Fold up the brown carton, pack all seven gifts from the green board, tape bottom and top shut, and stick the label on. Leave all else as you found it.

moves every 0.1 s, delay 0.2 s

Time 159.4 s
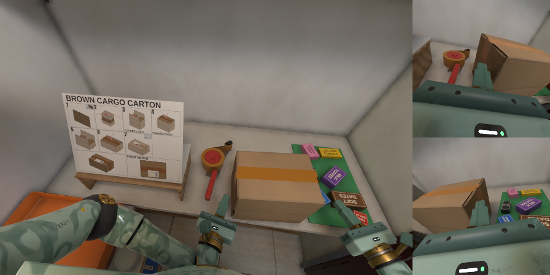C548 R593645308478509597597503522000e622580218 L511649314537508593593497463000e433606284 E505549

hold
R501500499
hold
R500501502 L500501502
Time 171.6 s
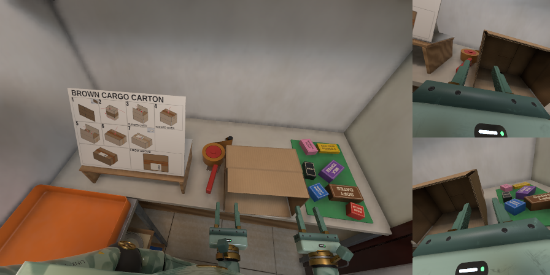C548 R578656308507500600600499493049e611595239 L512657311507500600600500493050e449616262 E505549

R499500524 L500500525
R501500524 L502500524
R502499521 L502499521
R501499514 L501499513
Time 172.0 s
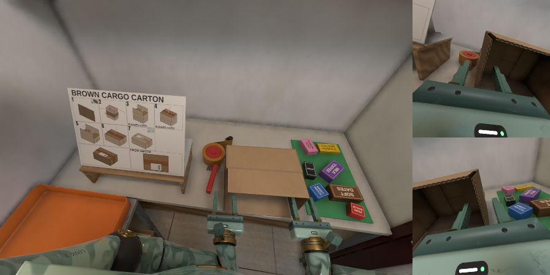C548 R577656317508500600600497492049e609596243 L511657321508500600600497492050e448614267 E505549

R500500505 L500500505
hold
R500499499500500500460 L500500499500500500460
R500500499500500500460 L500499499500500500460
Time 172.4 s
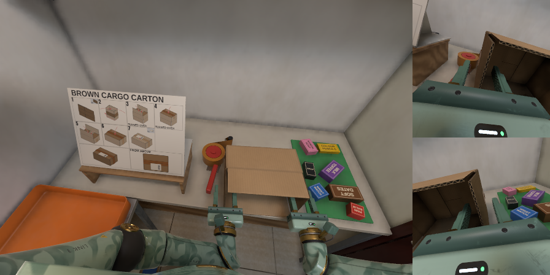C548 R578656322508500600600497492049e608596246 L511657326508500600600497492050e450612269 E505549

R500500500500500500471 L500500500500500500461
hold
hold
hold
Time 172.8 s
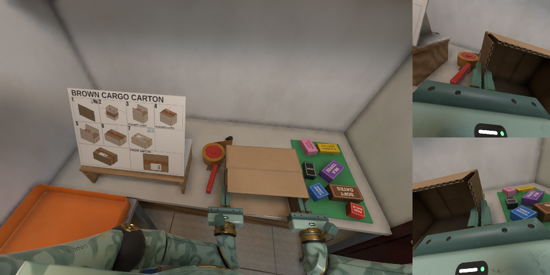C548 R578656322508500600600497492003e608596246 L511657326508500600600497492003e450612270 E505549

hold
hold
R498500499
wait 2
R499497502498499500500 L501498501499500500500
R503485512492499501500 L504486510493500500500
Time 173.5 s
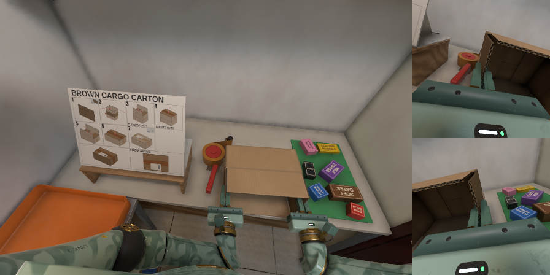C548 R578656322509500600600497491003e607597246 L511657326508500600600497492003e450612269 E505549

R508472523485499502500e529460512 L508472519486500501500e482488530
R511468527479498502500e533449513 L509466523480499502500
R510470525474498503500 L509468521475499502500
R509475521472499503500 L508473517473499502500
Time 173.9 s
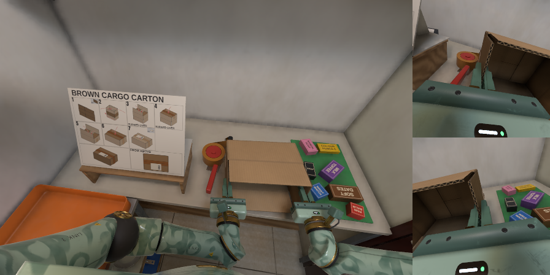C548 R580647329507520598600497494003e617583249 L514648332506519598600498494003e444609279 E505549

R508479519472500502500 L507478514472499502500
R508485518472499502500 L507484512472499502500
R508489517472499502500 L507489511472499502500
R508494516472499501500e497467527 L506493510472499501500e516486513
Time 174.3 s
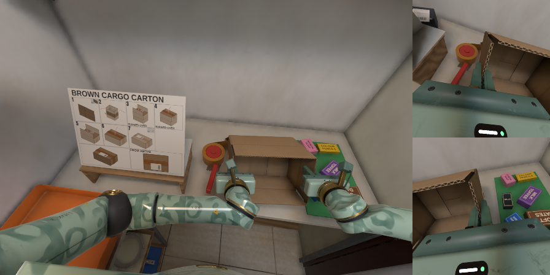C548 R583639337504554584600498497003e624568252 L517640339504553585600499496003e443604285 E505549

R508498515472499501500 L506498509471499501500
R508502514471500500500 L506503508471499501500
R508506512471500499500 L506507506470498500500
R506511508472499498500 L504512501471498500500
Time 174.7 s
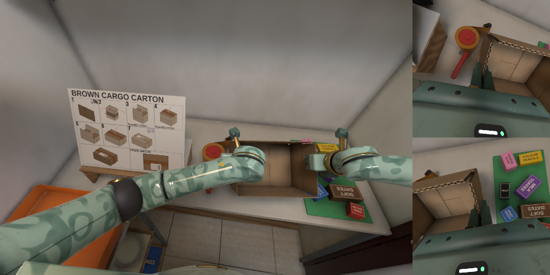C548 R586638343499586551600500500003e622551266 L520638343500585553600500499003e451597291 E505549

R505516503472499498500 L503517497471499500500
R503521499473499498500 L501522493472499500500
R501524497477500498500 L500524491475499500500
R500523497486500499500 L499522493485500500500
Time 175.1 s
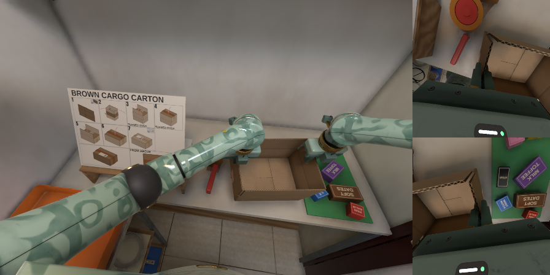C548 R587643345499599517600501503003e613548278 L521644344500598519600500502003e459592294 E505549

R500517498 L499517496494500500500
R500509498500501499500 L499509497
hold
hold
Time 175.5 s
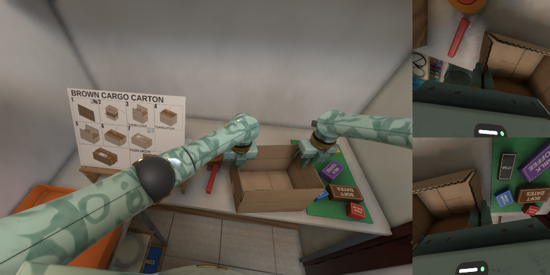C548 R587651345500600499600500504003e603556287 L521651342500600500600500504003e467585295 E505549

R500504500
R500500500500500500500 L500500500500500500500
hold
hold
hold
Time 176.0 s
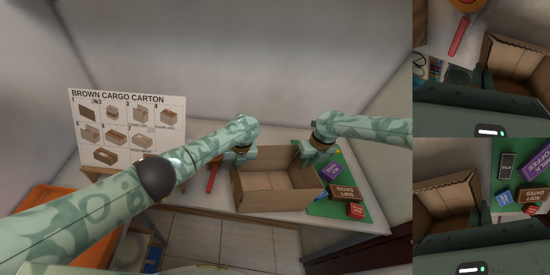C548 R587650345500600499600500505003e603556287 L521651342500600500600500505003e467585295 E505549

hold
R500499500500500500500 L500499500500500500500
hold
hold
hold
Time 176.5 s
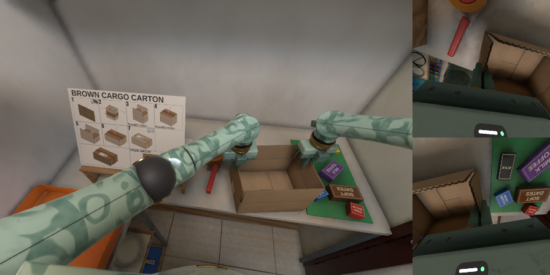C548 R587650345500600499600500505003e603556287 L521651342500600500600500505003e467585295 E505549

hold
R500500499500500500510 L500500499500500500513
R500500499500500500505
hold
hold
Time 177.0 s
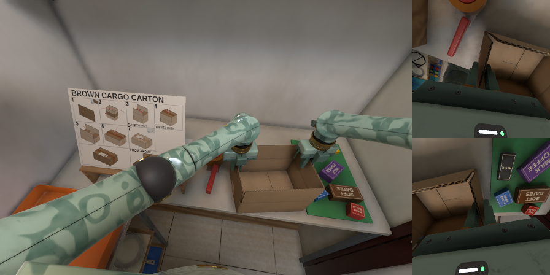C548 R587650345500600499600500505006e603556287 L522651342500600500600500505016e467585295 E505549

R499499500500500500505 L499500500500500500516
hold
hold
hold
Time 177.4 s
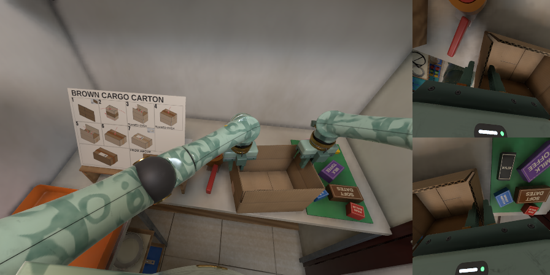C548 R587650345500600499600500505011e603556287 L521651342500600500600500505032e467585295 E505549

R500500499500500500506 L499492499500502500500
L499479499
R500500500500500500506 L496469499
R500499500 L488465499501501500500
R500499500500500500506 L476468498502501500500
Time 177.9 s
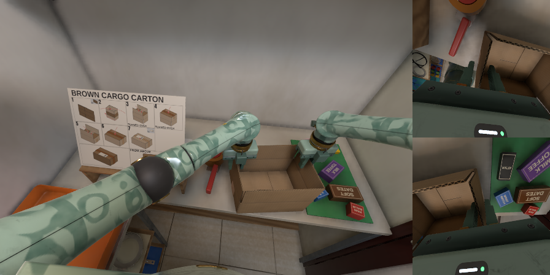C548 R587651345500600499600500505023e603556287 L521646341500600500600500503032e465586295 E505549

L461473497503501500500
R499499499500501500503 L448479497504501501500
R499500499 L440482497505501501500
R500497499501501500500 L436483496506501501500
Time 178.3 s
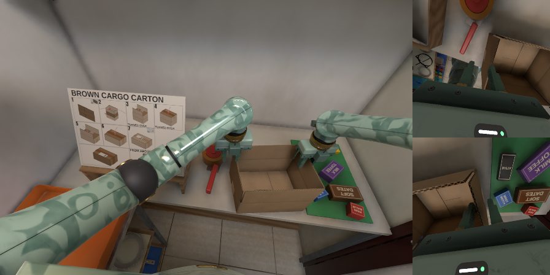C548 R587650345500600499600500505032e603556287 L509633341501600504600499502032e449593296 E505549

R500492500501501500500 L436483496505502500500e433501501
R500487500 L436483496505502500500
R500485499 L436483496505502501500
R500484500 L435483495505501501500
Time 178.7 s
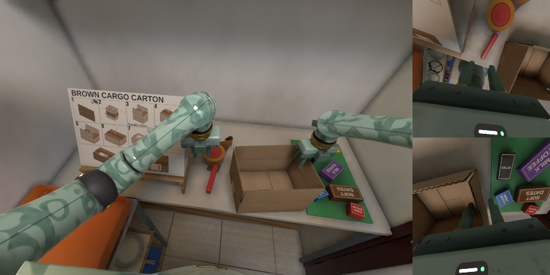C548 R587648345500600500600500504032e604554286 L484626340501599513600499499032e423596295 E505549

R500485500 L436482495505501500500e444493481
R500484500500500500503 L436482496505502500500e448493475
R500484499 L435483496505502501500e451492472
R500484499 L436483496505501501500e453490469
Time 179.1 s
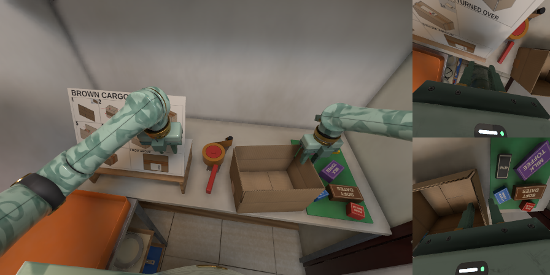C548 R587643345500600500600500503032e606551285 L461619338502598521600499498032e405594290 E505549

R500485499 L437483496506501500500e456489465
R500483500500500500512 L437482496506502500500e460487463
R500481500 L436483496506502501500e464487461
R500478500500500500514 L436482496506501501500e469487460
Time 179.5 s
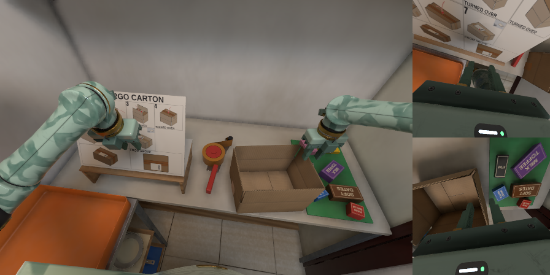C548 R587636345500600500600500504035e608547284 L434612337503596529600499495032e385590277 E505549

R499478500 L437482496506501500500e476489461
R500478500500500500513 L437482496505502500500e484494464
R500478500 L437483496506502501500e492500469
R501482500 L448486497505501501500e497502478
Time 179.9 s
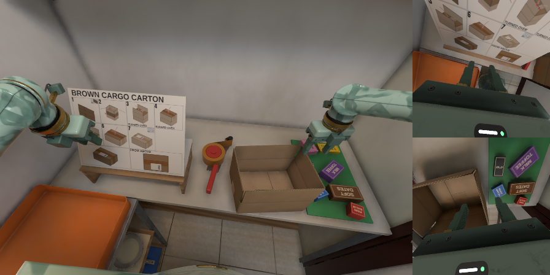C548 R587627345500600500600500504073e610541282 L405604335504593538600499492032e371585256 E505549

R500490500 L472493498e499502490
L492498500
hold
hold
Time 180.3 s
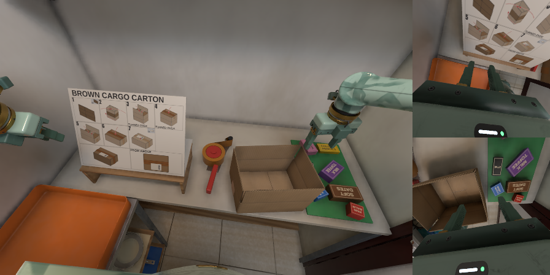C548 R588621345500600500600500504074e611539282 L388599335505590543599500490032e370586251 E505549

L500500499
hold
L500500498
hold
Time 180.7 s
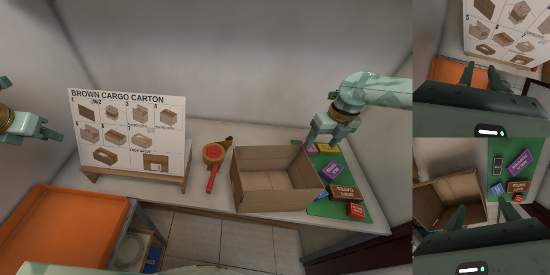C548 R587621345500600500600500504074e610539282 L388599335504591542600500490032e370585251 E505549

hold
hold
B501498504
B506493516
B513486533
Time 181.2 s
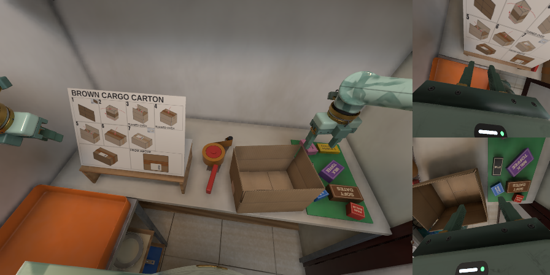C548 R587621345500600500600500504074e610539282 L388599334504591542600500490032e370586250 E505549

B519479550
B523474561
B525472565
B525473564
